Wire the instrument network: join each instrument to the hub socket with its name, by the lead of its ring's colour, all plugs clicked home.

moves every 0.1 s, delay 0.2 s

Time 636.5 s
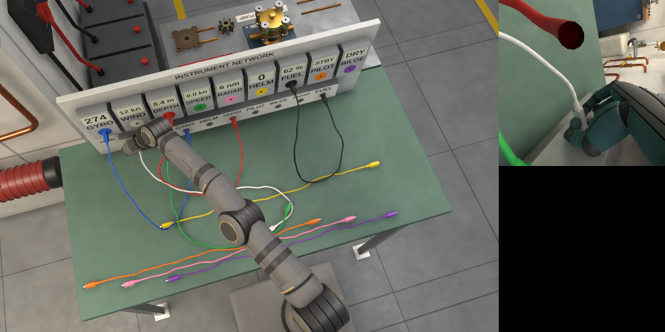C568 R416776379498586551408518466001t520530589i516548592m506538552e493731310

R507500502t500499500i500500501
R506500500t500498500i500501500
R505499500t500497500
R503499500t500497500i500500498
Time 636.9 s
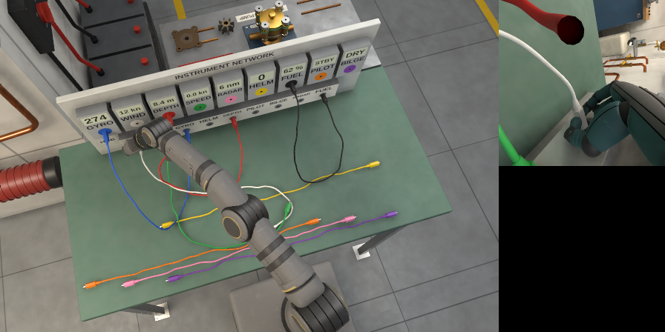C568 R417775379498586551407518466002t520530589i515550593m506538552e496725311

R502496500t499494501i500504498m500500502
R501493499t497492502i499506497m500499505
R500486497t496495501i499506497
R498482496t496497501m500500505
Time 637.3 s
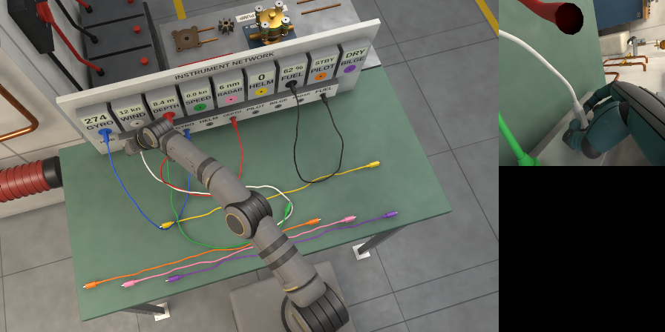C568 R417775379498586551407518467007t520526589i515554593m506538553e497722312

R498480496i499500500m500500505
R498482496i500498501m500500505
R499488497t499500500
hold
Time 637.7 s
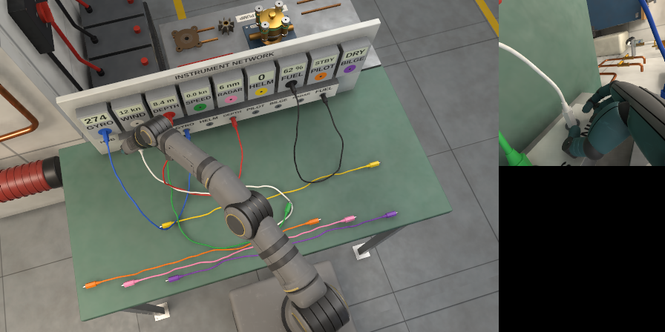C568 R417770378498586551407518467015t515521590i514560590m506537559e497720311

hold
hold
hold
hold
R501497498500498501500t499494500i499506500
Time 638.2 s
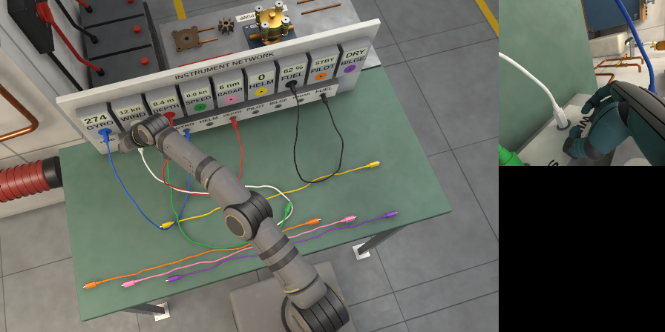C568 R417766377498586551407518467014t514521590i514558591m506537562e497718310

R503492494499495502500t499493501i499507500
R507482487499490505500t499494500
R513474480498485507500
R520467472498482509500
R528464467498479509500t500499500
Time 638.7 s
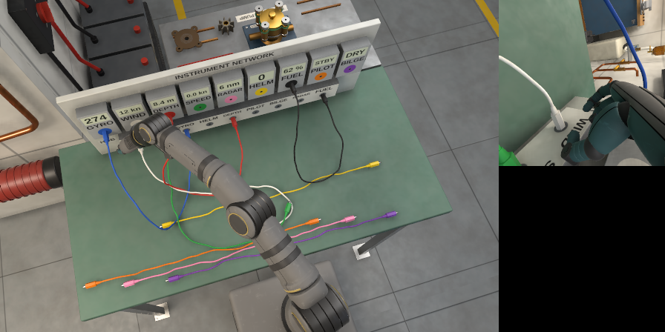C568 R417764376494586551409516463023t514515591i513564592m506537562e500715311

R536466464498478509500
R543469463499478509500
R549476462499479509500
R554481462500479508500
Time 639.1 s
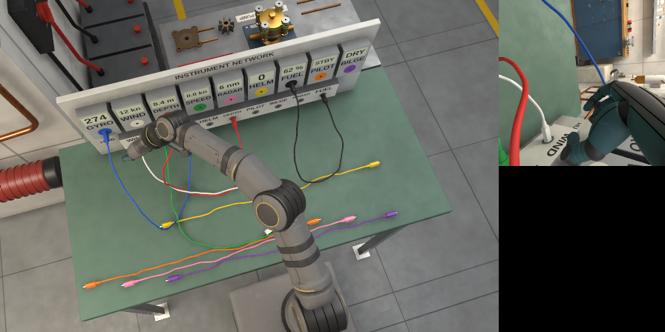C568 R424752366474585546418506443024t514514590i513565591m506537562e516700311

R558489463500480508500
R561495464500480507500
R563503465500482506500
R564509466501482506500
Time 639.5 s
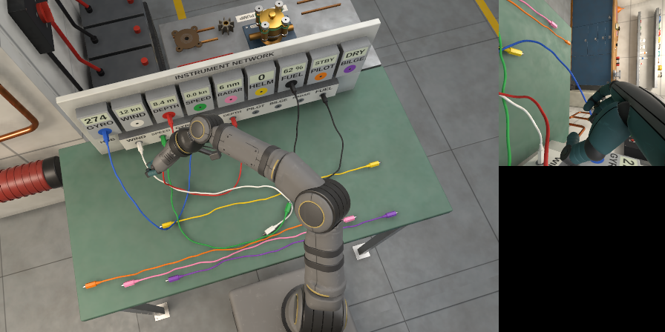C568 R441745353456582538434499425024t514514590i513565591m506537562e536691307

R564515467501483505500
R563519469502484505500
R562524471502485504500
R561529472502486503500
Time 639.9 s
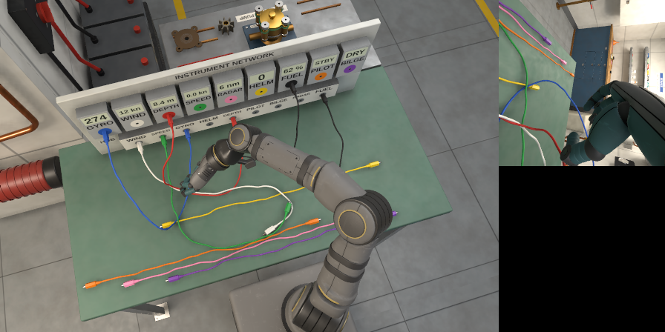C568 R461747341444578529450496413024t514514590i513565591m506537562e553688300

R560533474503486502500e545518485
R559537475503487501500e550530488
R557540477504488501500e553539489
R555544478504488500500e550544487
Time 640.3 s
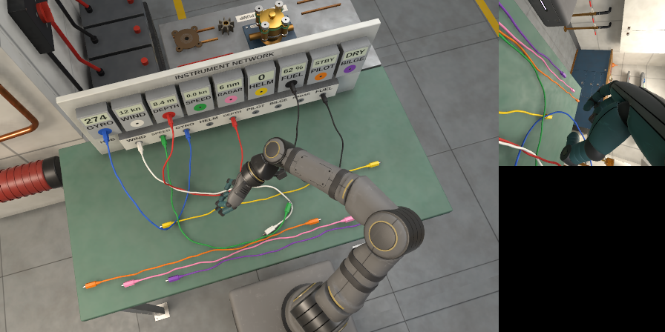C568 R481755331437574522465498406024t514514590i513565591m506537562e567690293

R550547480505489498500e544547487
R546549482505489497500e538548487
R536545486506490496500e529544490
R527539490505491495500e520537494
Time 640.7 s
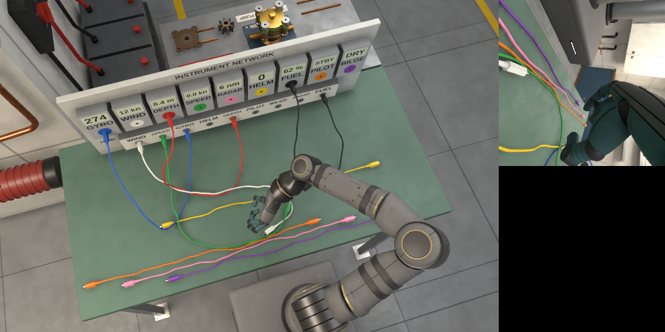C568 R499769323433573517478502402024t514514590i513565591m506537562e584703289

R515530494505494495500e510523498
R508521497504496495500e503510501
R503512499
hold
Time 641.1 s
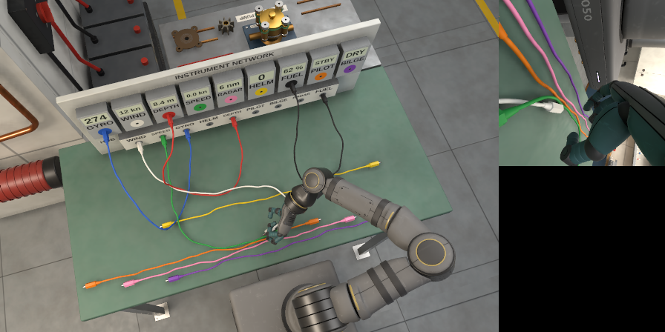C568 R510782319435575514489509401024t514514590i513565591m506537562e593717286

hold
hold
hold
hold
R499501500
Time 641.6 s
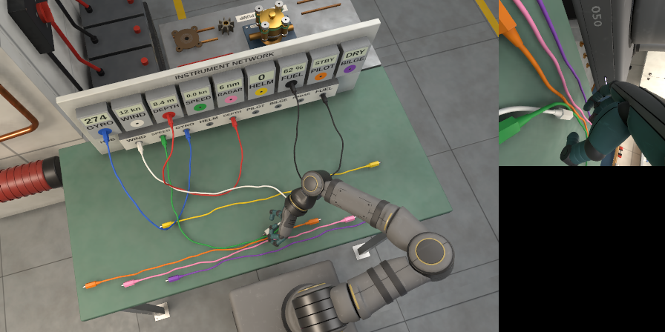C568 R511785319437576515491512401024t514514590i513565591m506537562e593717287

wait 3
R499504500500498500500t500502500i500497500
R499507500500496500500t500505500i500495500
R499511500499494500500e500511509
R500513500499494500500i500495500e500513509
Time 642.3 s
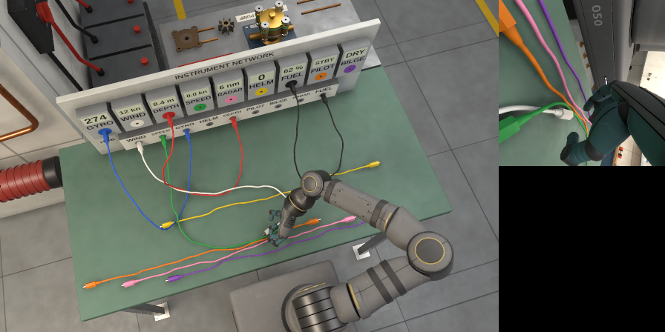C568 R510786318437576514492512401023t514515590i513563592m506537562e592717287

R500513500i500497500e501516507
R500510501500497500500t500501500e501514505
R497507507e499511508
R494504512t500504499i501494498m500500499
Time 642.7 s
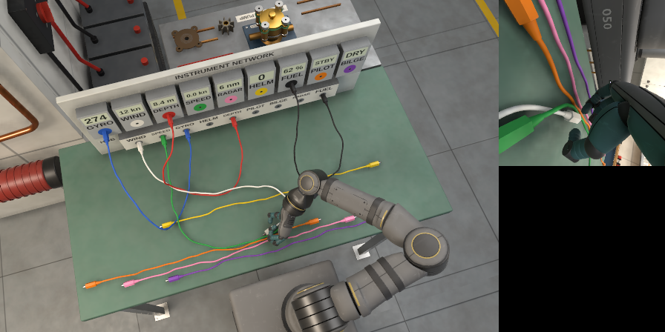C568 R510789318436576510497511401016t514519590i514558592m506537562e592721290

R493503516t501511496i502488495m500500497
R493503515t502515495i503486493
R495505510t500498501i499505502m500500501
R498507505i498510504
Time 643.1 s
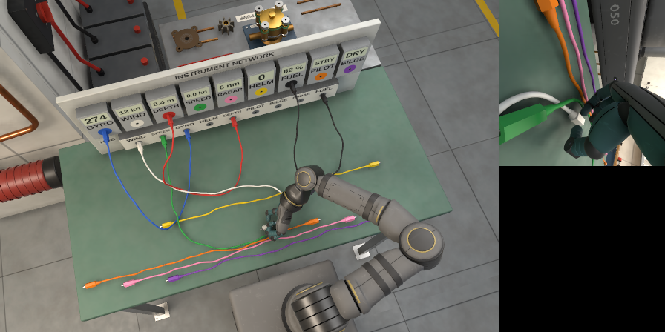C568 R509791322436576509499511401006t514525589i515550589m506537560e591724293

Rt500492503i497512505
R500504500t500496501i499505501
hold
hold
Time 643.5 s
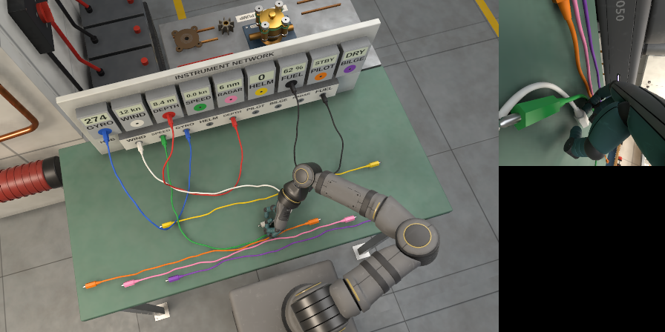C568 R508792324436576509499511401013t514521590i514557591m506537562e590725296

Rt501502500i500499501
R500502500t501505500i501496501
Ri500496501
Rt500504500i500496501
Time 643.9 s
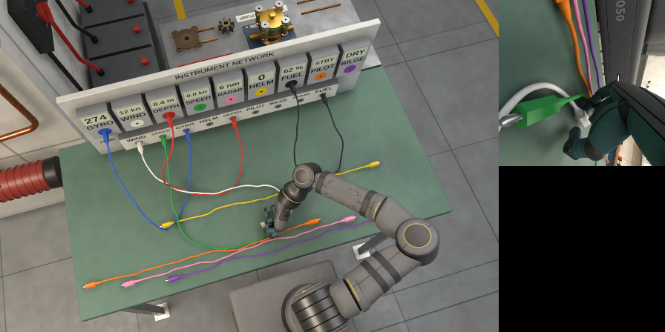C568 R508792324436576509499511401013t514521591i514557591m506537562e590725296

Ri501495500
Ri501495500
Rt500502500i501495500
Rt500502498i500496498
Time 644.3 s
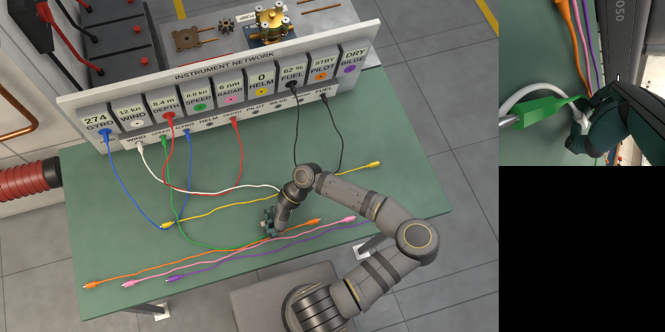C568 R508792324436576509499511401007t515526591i515553592m506537562e590725296

Rt502513493i503487493m500500498
Rt503522486i505480485m500500497
Rt504524485i504478484
Ri501480486m500500497
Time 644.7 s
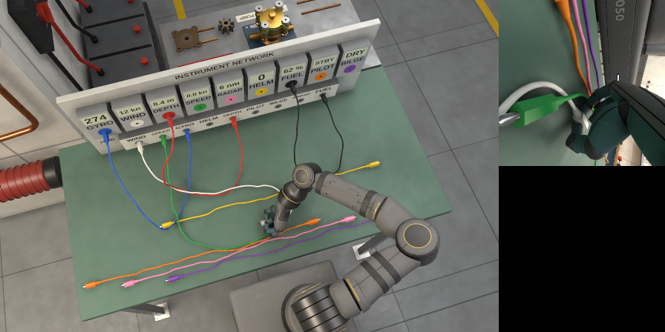C568 R507791323436576509499511401003t515528589i519549590m506537561e590725296

Rt503519489i502483489m500500498
Rt503516491i503486491m500500498
Rt501513493i502490495m500500498
Rt500510495i501492496
